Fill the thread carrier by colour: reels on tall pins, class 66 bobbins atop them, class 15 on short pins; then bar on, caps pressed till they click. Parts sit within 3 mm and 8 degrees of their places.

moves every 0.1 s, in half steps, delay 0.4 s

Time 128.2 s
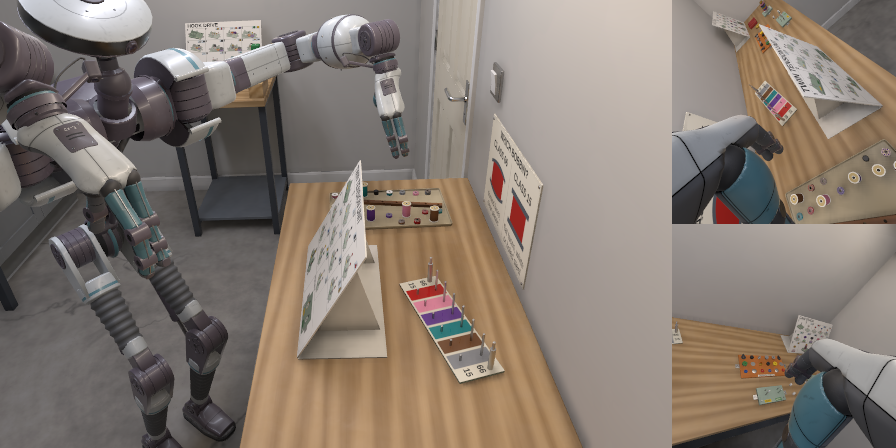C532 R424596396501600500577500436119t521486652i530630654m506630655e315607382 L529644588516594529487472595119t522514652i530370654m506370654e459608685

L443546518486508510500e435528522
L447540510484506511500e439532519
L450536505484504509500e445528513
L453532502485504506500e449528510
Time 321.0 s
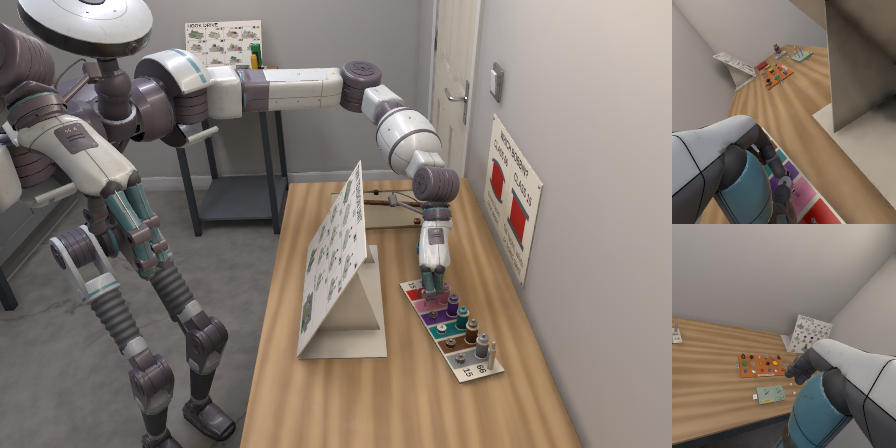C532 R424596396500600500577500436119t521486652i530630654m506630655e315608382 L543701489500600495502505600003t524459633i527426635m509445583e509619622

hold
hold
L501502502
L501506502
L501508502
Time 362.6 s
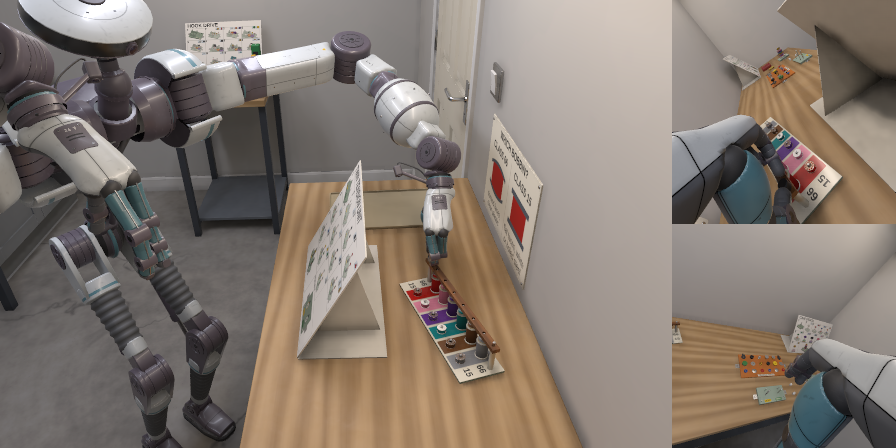C532 R424596396500600500577500436119t521486652i530630654m506630655e316608382 L548692513500600494502506600008t524462633i526422636m509445584e503603637

L492470560500494500500
L485480583500492500500
L482494592501492502500m500500501
L478506595501492502500
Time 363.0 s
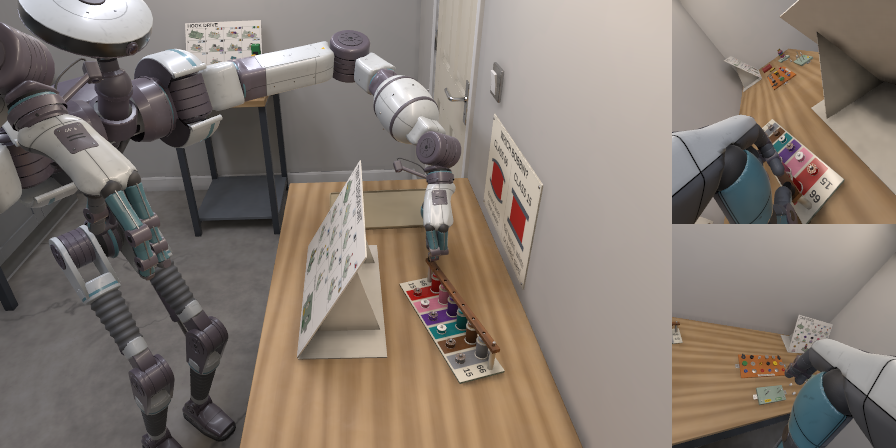C532 R424596395500600500577500436119t521486652i530630654m506630655e316608382 L548687515500600494501506600007t524461633i526422635m509446592e501602641

L475510592501490502500
L473512590500490500500
L468512589500490500500
L464514589501488502500e419534568
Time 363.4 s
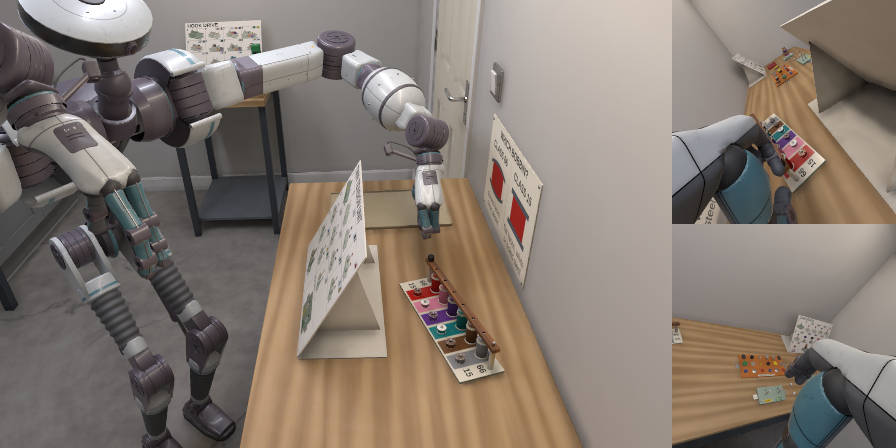C532 R424596396501600500577500436119t521486652i530630654m506630655e316608382 L545685532501600494496506600007t524461633i526422635m509446593e493605654

L462514587502488501500
L458514582500488500500
L453516579501488502500e411532555
L448514574501488502500e408534550
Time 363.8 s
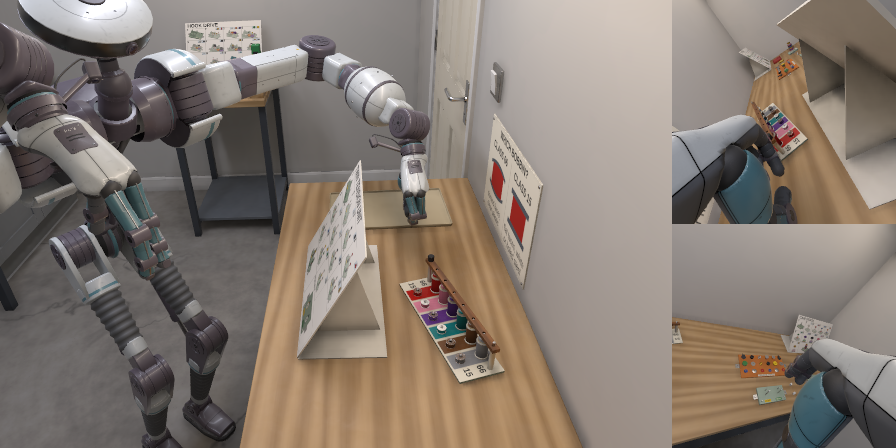C532 R424596396501600500577500436119t521486652i530630654m506630655e316608382 L537688554501600494487507599007t524461633i526422635m509446593e473613675

L442514568502486499500e403528547
L433516560502486499500e400520544
L426518549501486502500e402518537
L424526531501488502500e416514527
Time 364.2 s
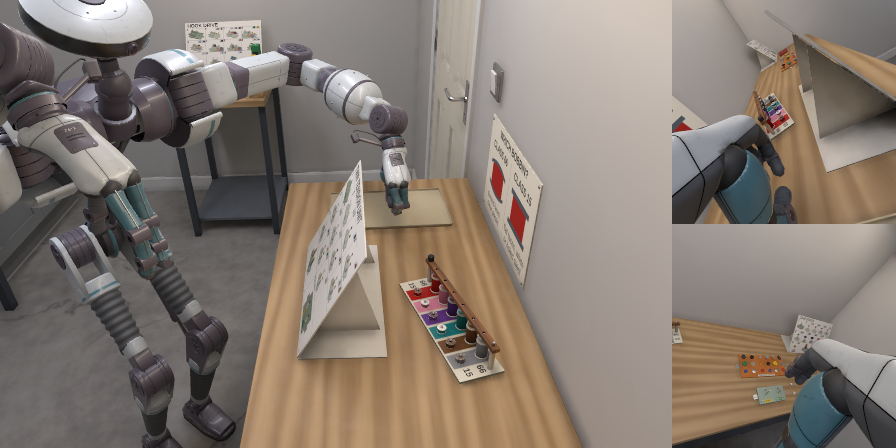C532 R424596396500600500577500436119t521486652i530630654m506630655e316608382 L529691570502600494479507597007t524461633i526422635m509446593e458619685

L427534514501490502500e433506520
L447542502e463502510
L470548496500498500500e490498503
L487542497e502498499
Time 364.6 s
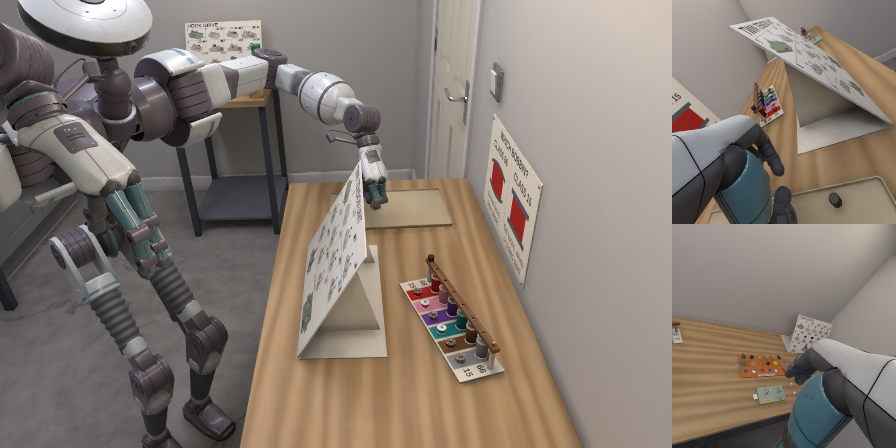C532 R424596396500600500577500436119t521486652i530630654m506630655e316608382 L512695583503600494467506594007t524461633i526422635m509446593e432625696

L496530499e504502499
L500522500
L500516500
L500512500
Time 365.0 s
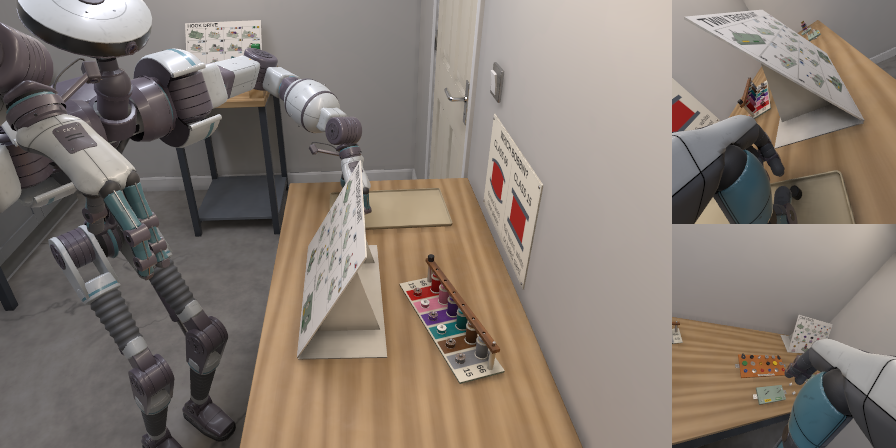C532 R424596396500600500577500436119t521486652i530630654m506630655e316608382 L504705583503600494464506593007t524461633i526422635m509446593e427625697

L500510500
hold
L500502500
hold
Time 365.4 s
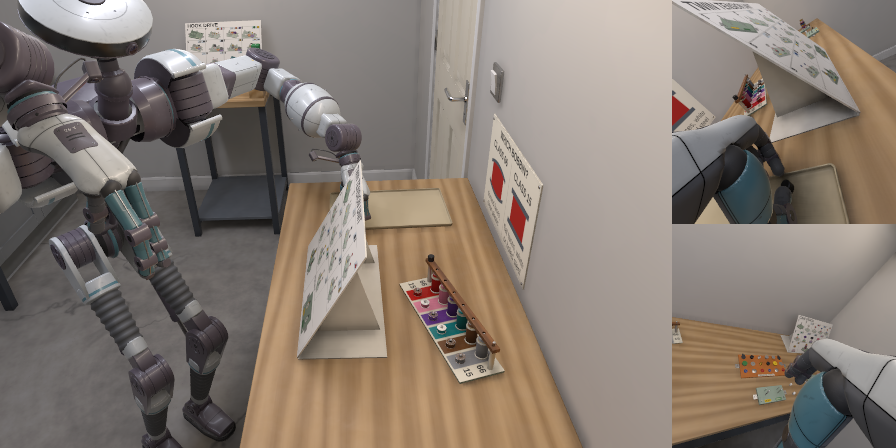C532 R424596396500600500577500436119t521486652i530630654m506630655e316608382 L504708583503600494465506593007t524461633i526422635m509446593e428625697

hold
Lt500497500i500503500
Lt500495500i500505500
L500498500
Lt500496500i500505500
Lt500502500i500501500
Lt500500499i500502499m500500499
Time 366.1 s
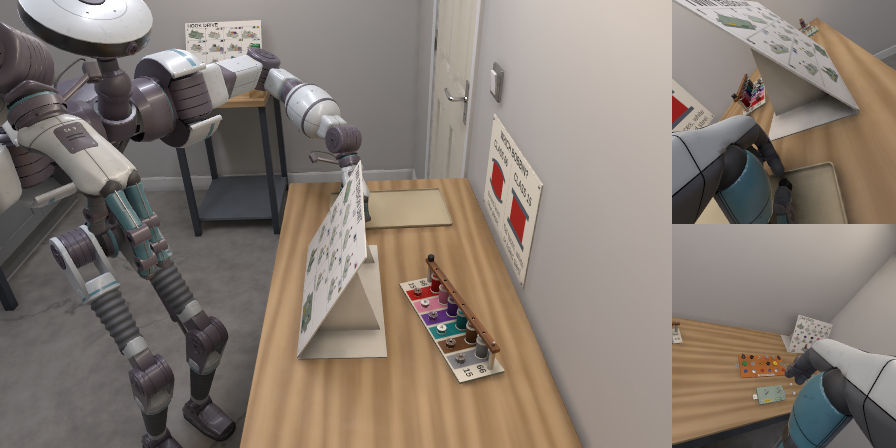C532 R424596396500600500577500436119t521486652i530630654m506630655e316608382 L504709583503600494465506593005t524460633i526424635m509446593e429625697

Lt501499498m500501496
Lt501496498i501503498
L502492499i501504499m500500496
L502476501m500500496
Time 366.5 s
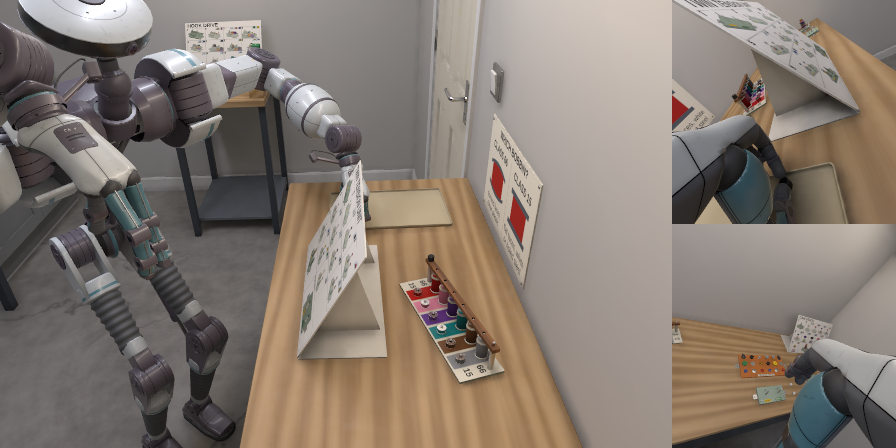C532 R424596396500600500577500436119t521486652i530630654m506630655e316608382 L504709583503600494465506593000t524457634i527427636m509446593e429625697

L520464499i500503499m500500496e506500498
L552460492500502500500t500498500i500502499m500500496e535500491
L581464484e568498477
L595474474501502502500m500499499e587492470
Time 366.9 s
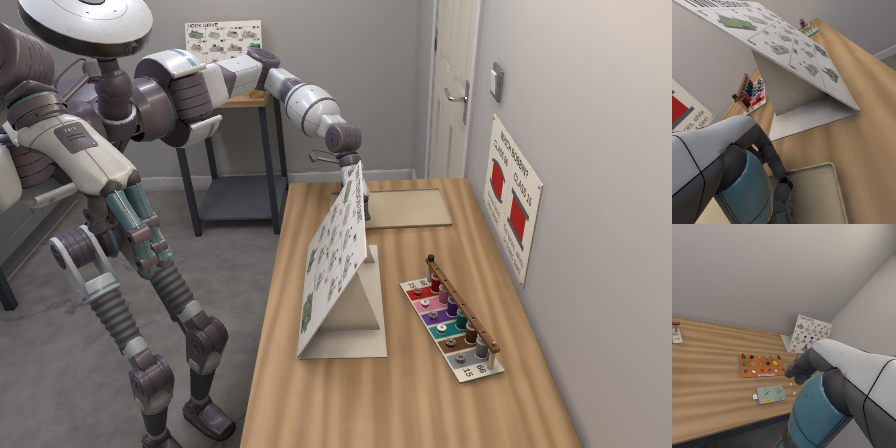C532 R424596396500600500577500436119t521486652i530630654m506630655e316608382 L504708583503600494465506593000t524457633i527428635m509446589e429625697

L596480465501504502500t500498499e596486463
L596482455500504500500e599476459
L590484449t500497498i500503498m500500499e600472450
L586484441499502498500m500500498e599468444
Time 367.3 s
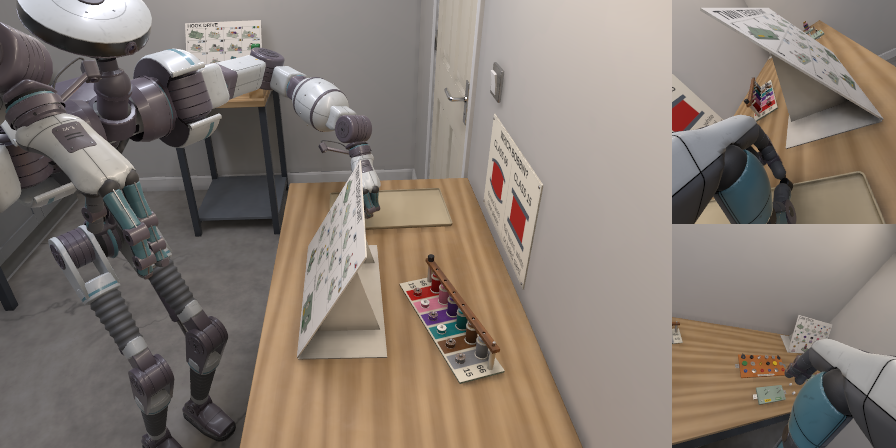C532 R423596396501600500577500436119t521486652i530630654m506630655e316608382 L514700581503600494465506594000t524457633i527428635m509446584e436624695

L579484433499504498500t501496498i501504498m500499497e594464441
L576484428501504498500m500499497
L570486421m500499497
L562486417499502498500t500495498
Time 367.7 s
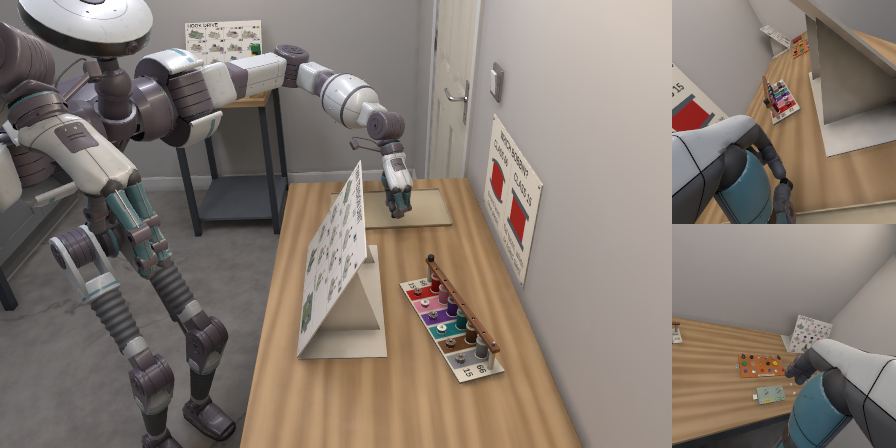C532 R424596396500600500577500436119t521486652i530630654m506630655e316608382 L537696570501600494468506595000t524457633i527428635m509445584e463618682

L555486412499504498500
L550486410499504498500
L545486407499504498500
L540484404
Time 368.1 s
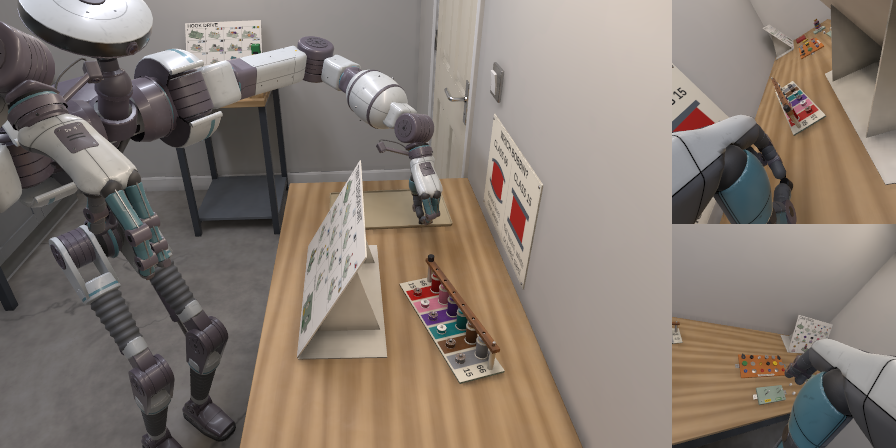C532 R424596396500600500577500436119t521486652i530630654m506630655e316608382 L551693556501600495470505595001t524457633i527428635m509444580e478611671

L535486401499502498500
L531484400499504498500e552478411
L524486400
L522484397499502498500
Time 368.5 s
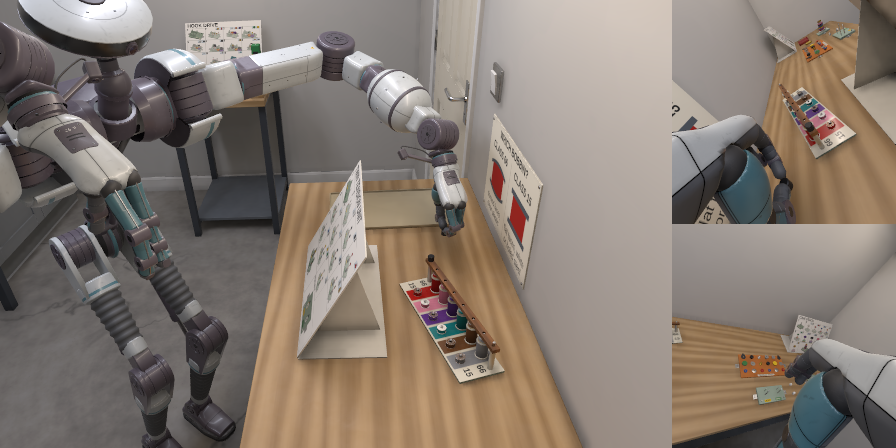C532 R424596396500600500577500436119t521486652i530630654m506630655e316608382 L563689533501600494474506596001t524457633i527428635m509444579e497604648

L517486396499502498500
L513488397499502498500e532488411
L509488396499502498500e527488410
L504488395499504498500e523490409
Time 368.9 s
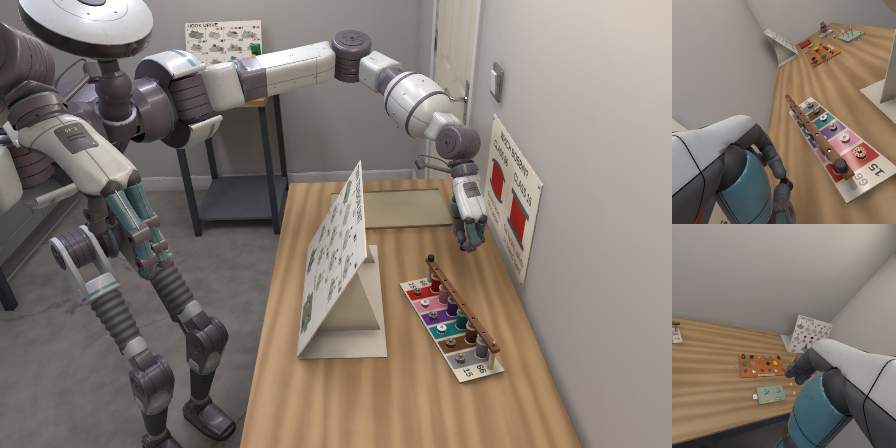C532 R424596396500600500577500436119t521486652i530630654m506630655e316609382 L569686514501600494475506597001t524457633i527428635m509444579e505601633

L501492396e520496407
L500490394e516496406
L496496395500502500500e510500408
L494494394e507500405
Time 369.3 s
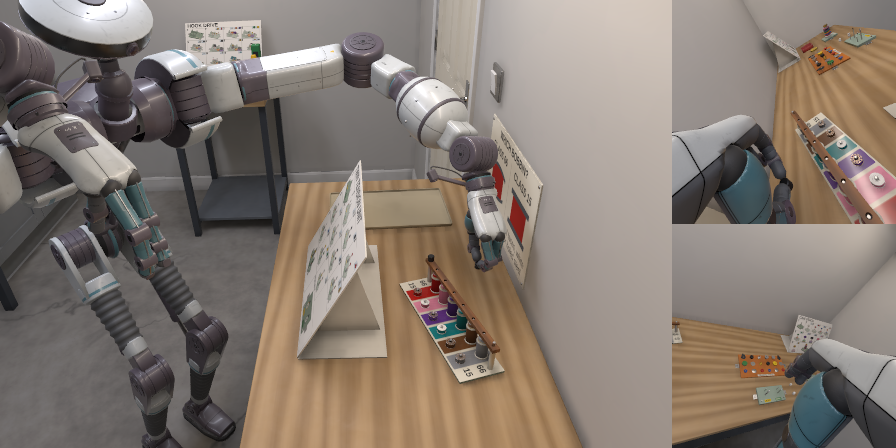C532 R424596396500600500577500436119t521486652i530630654m506630655e316608382 L572683488501600494478506597001t524457633i527428635m509444579e514599608

L490502397499502498500e503502406
L489506399e500508409
L487514414499502498500e497516422
L488526435e496520439
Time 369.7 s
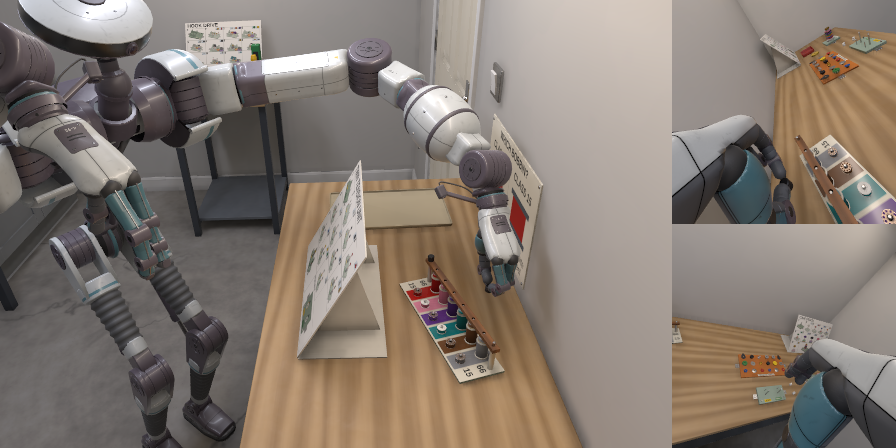C532 R424596396500600500577500436119t521486652i530630654m506630655e316608382 L572681465500600495480505598001t524457633i527428635m509444579e516599586

L493528458e497514457
L495528483t501496498
L499518496t501497499
Lt500498499i500502499m500501502
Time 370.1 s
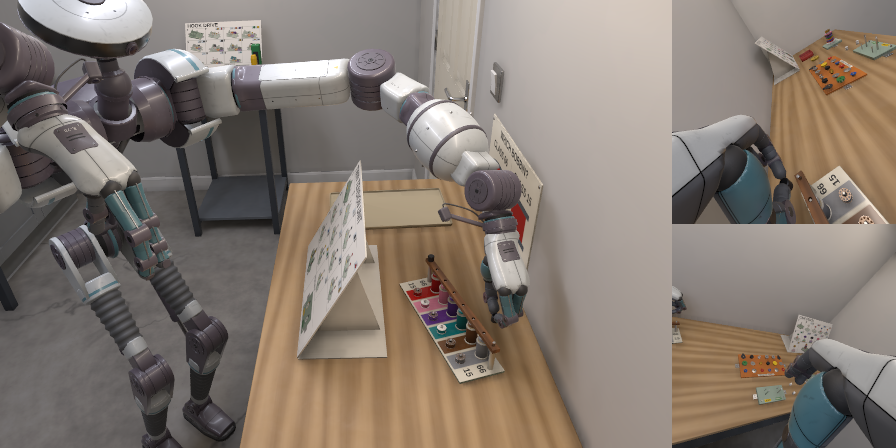C532 R424596396500600500577500436119t521486652i530630654m506630655e316608382 L569683446501600495481505598001t524457633i527428635m509444579e516601572

Lt500498499m500501503
Lm500501504
Lm500500503
L501502502
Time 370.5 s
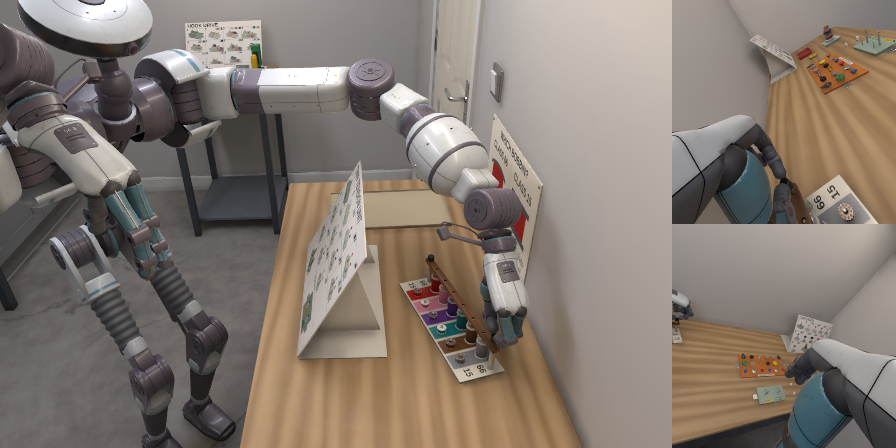C532 R424596396500600500577500436119t521486652i530630654m506630655e316608382 L568688440501600495481506598001t524457633i527428635m509444579e515604566

L501504504
L501506504
L501506502m500500501
L500508500
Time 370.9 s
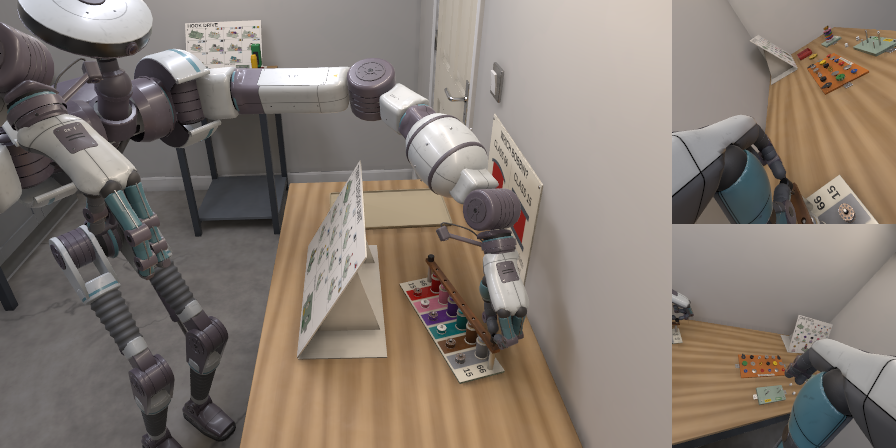C532 R424596396500600500577500436119t521486652i530630654m506630655e316608382 L568688440501600494481506598000t524457633i527428635m509445583e515604566

L500508500
L500508500
L500508500
hold
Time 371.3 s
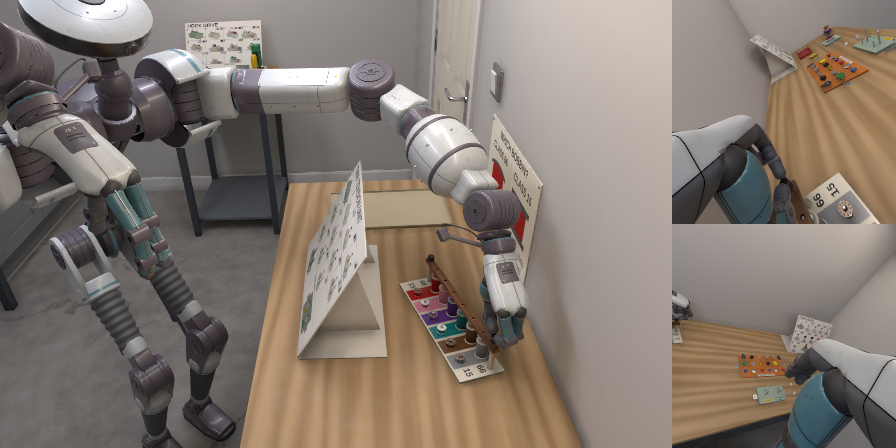C532 R424596396500600500577500436119t521486652i530630654m506630655e316608382 L568689441501600494481506598000t524457633i527428635m509445584e515604566

hold
hold
L500504500t501496498i501504498
L500508500t501495498m500500497
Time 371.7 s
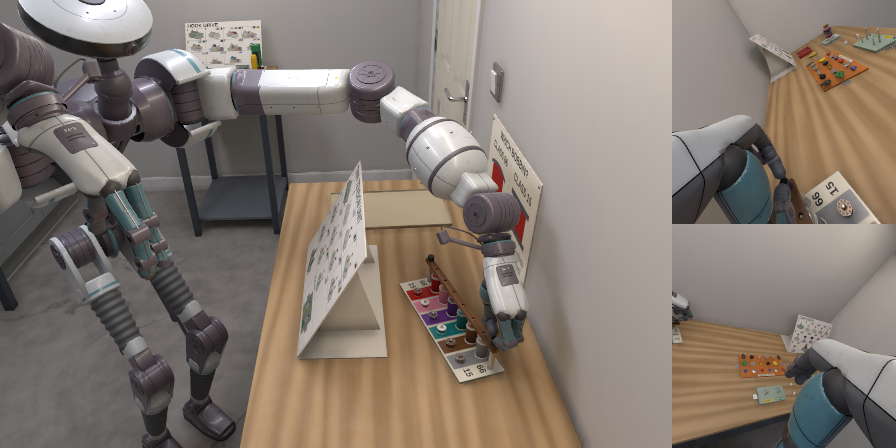C532 R424596396500600500577500436119t521486652i530630654m506630655e316608382 L568691441501600494481506598000t524457633i527428635m509445585e515605566

L500512500i501505498m500500496
L498516501t501494498i501506498
L498520501t501493497i501507497m500499497
L500524500t501492497i501508496
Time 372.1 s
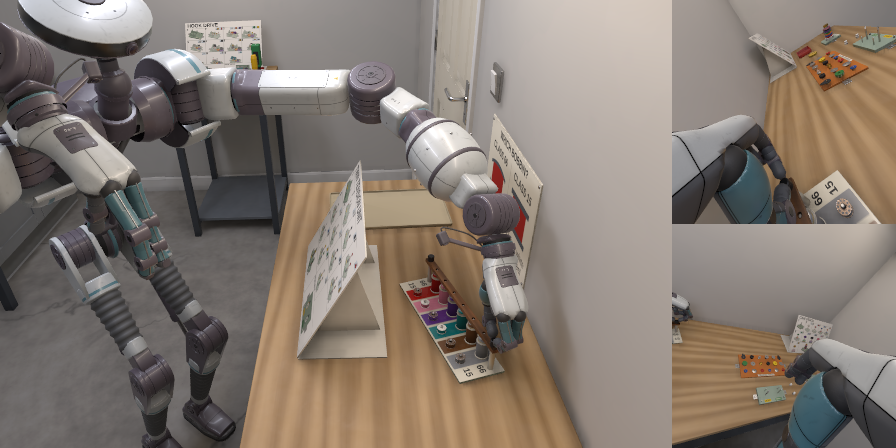C532 R424596396500600500577500436119t521486652i530630654m506630655e316608382 L568691441501600494481506598001t524457633i527428635m509445584e515606566

L500526500t501491497i501509496
L502502499500500500500t502489496i502510495m500500499
L500502500i502510496
hold
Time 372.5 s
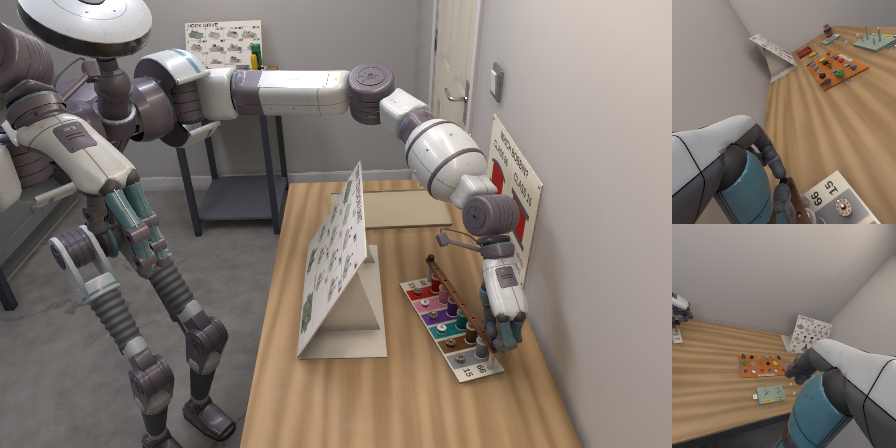C532 R424596396501600500577500436119t521486652i530630654m506630655e316608382 L568692441502600494481506598001t524458633i527428635m509444580e515607566

Lt501489495
hold
hold
Lt501492496i501508496
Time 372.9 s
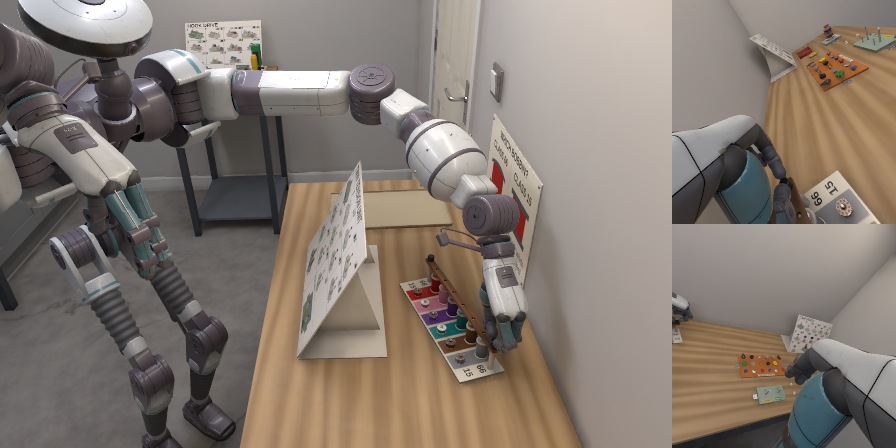C532 R424596396500600500577500436119t521486652i530630654m506630655e316608382 L568692441501600494481507598001t524457633i527428635m509444579e515607566

L498504501t500497499i500503499
Lt500501500i500499500
hold
Lt500502500i500499500
Li500498500
Lt500504500i499496500
Lt500506500i499491500m500501504
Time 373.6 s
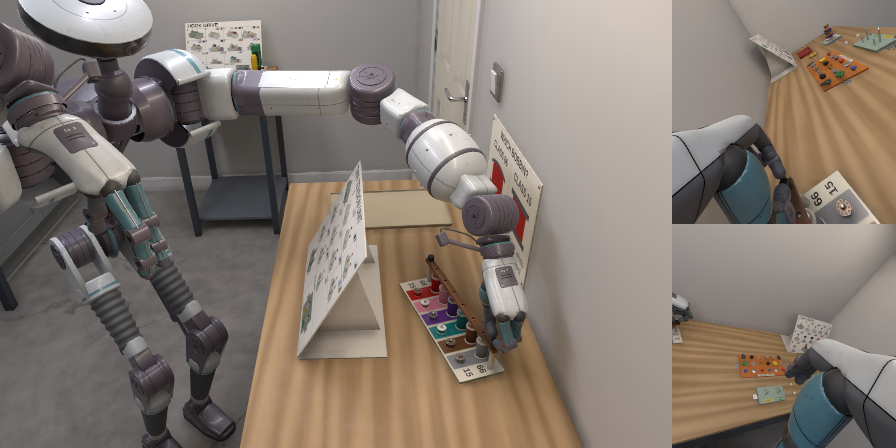C532 R424596396500600500577500436119t521486652i530630654m506630655e316608382 L568692441501600494481507598002t524458633i527427635m509444579e515607567

Lt501509500i499490500m500500507
Lt500506500i499493500m500500507
Lm500500508
Lm499501506
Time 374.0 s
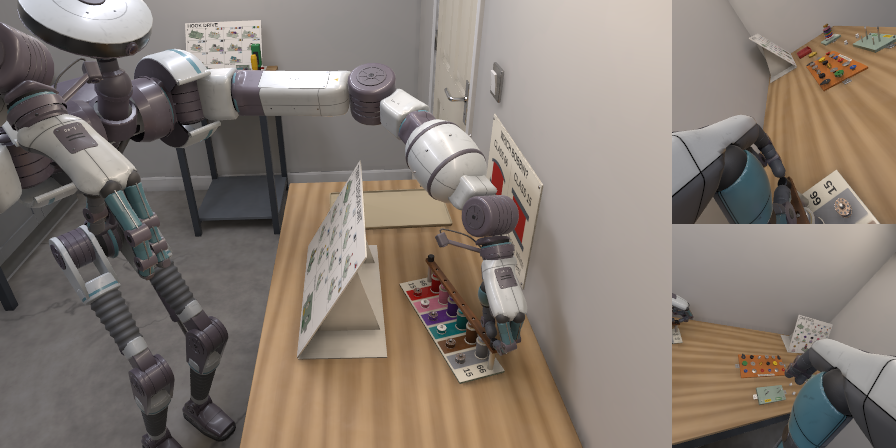C532 R424596396500600500577500436119t521486652i530630654m506630655e316608382 L568692441501600494481506598006t524460633i527424635m509444579e515607567

Lm499501506
L500492500
L500482500m500500502
L500468500
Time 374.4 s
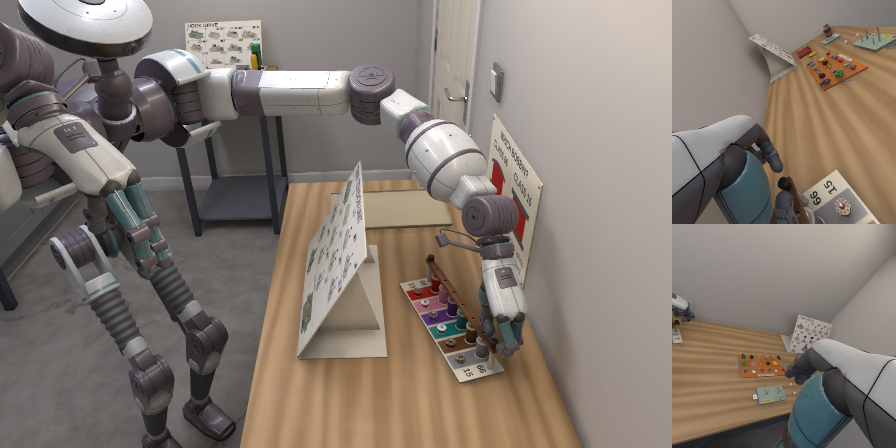C532 R424596396500600500577500436119t521486652i530630654m506630655e316608382 L568692441502600494481506598016t524467633i525416635m509445589e515607567

L500454500
L495434505e500460515
L486420510e498442523
L476410519e499440534
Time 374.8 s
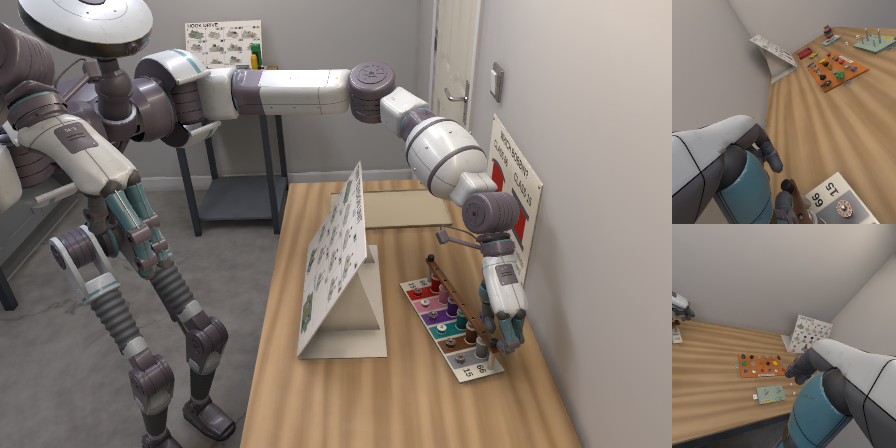C532 R424596396500600500577500436119t521486652i530630654m506630655e316608382 L568688441502600494481507598016t524467633i525416635m508446593e516605567

L468412527e498442544
L463416531e495444549
L460428534e493452552
L464444528e493460541
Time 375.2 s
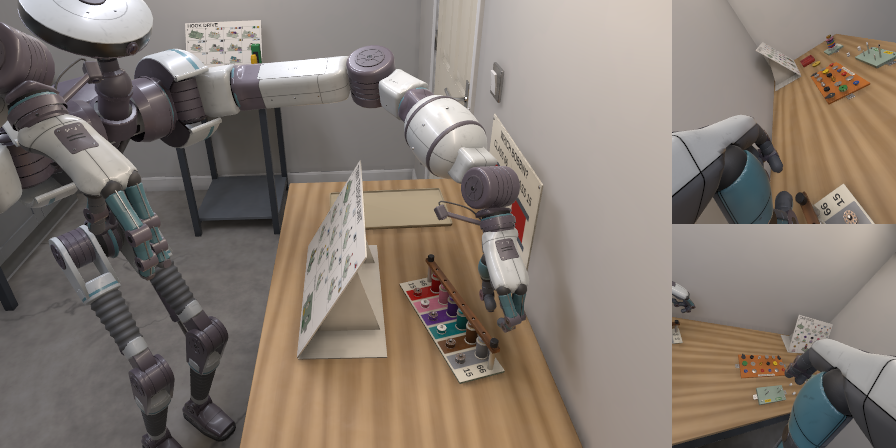C532 R424596396500600500577500436119t521486652i530630654m506630655e316608382 L565672443502600494481507598016t524467633i525416635m508446593e515594573

L474456519
L483476513
L491486506
hold
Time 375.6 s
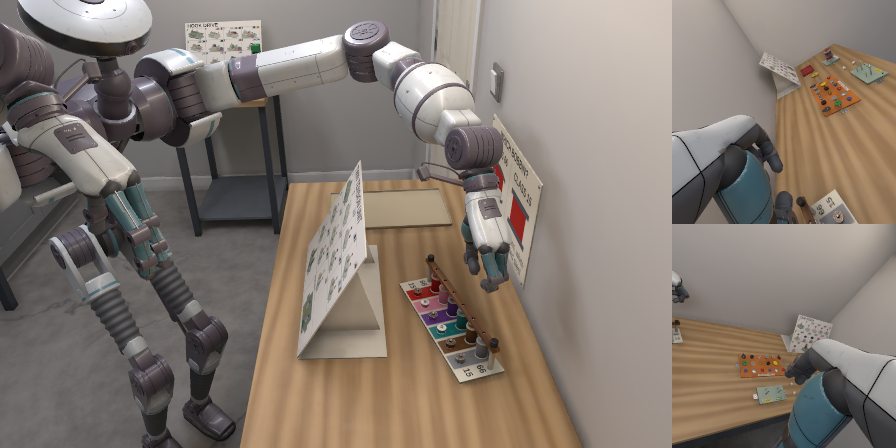C532 R424596396500600500577500436119t521486652i530630654m506630655e315608382 L558657449502600493481507598016t524467633i525416635m508446593e514585582

L501500502
hold
hold
hold
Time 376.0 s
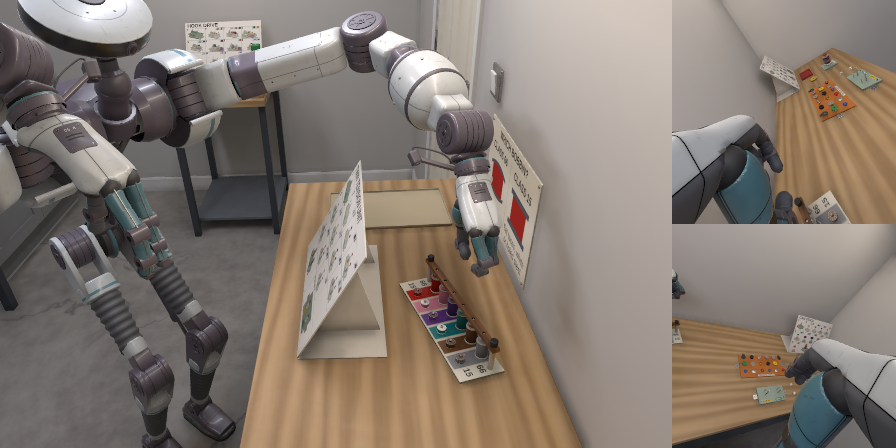C532 R424596396500600500577500436119t521486652i530630654m506630655e316608382 L555652452502600494481507598016t524467633i525416635m508446593e513580587

hold
hold
hold
hold
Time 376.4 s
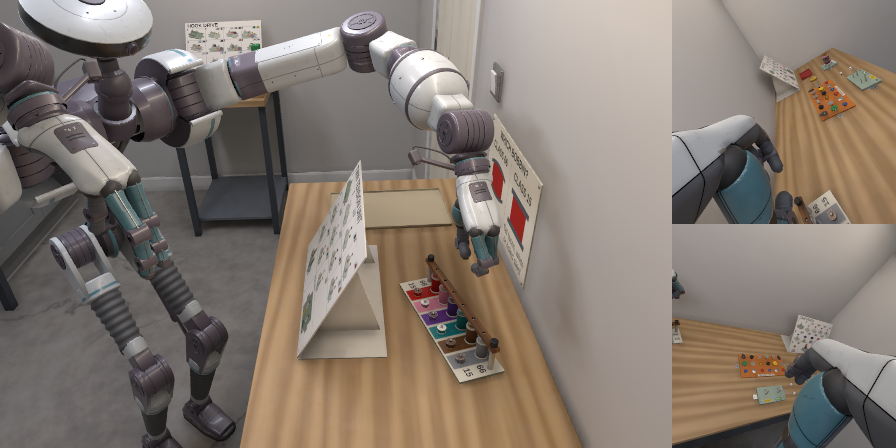C532 R424596396500600500577500436119t521486652i530630654m506630655e316608382 L555652452502600494481506598016t524467633i525416635m508446593e513580587

hold
hold
hold
hold
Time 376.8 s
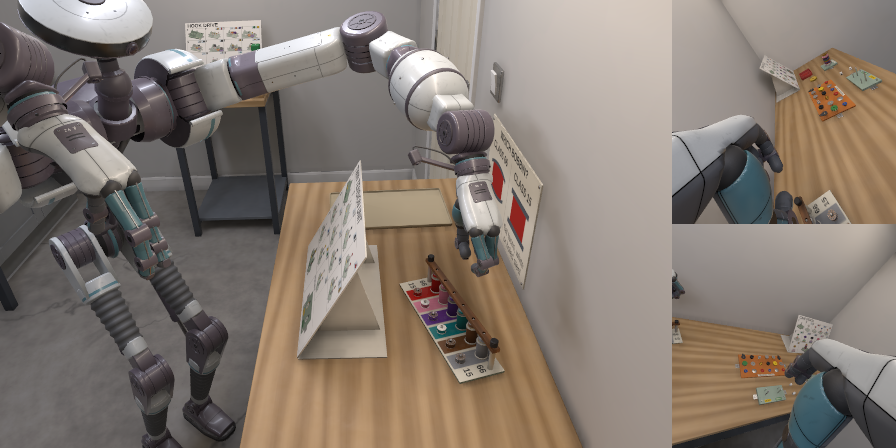C532 R424596396500600500577500436119t521486652i530630654m506630655e316608382 L555652452502600494481506598016t524467633i525416635m508446593e513581587

done
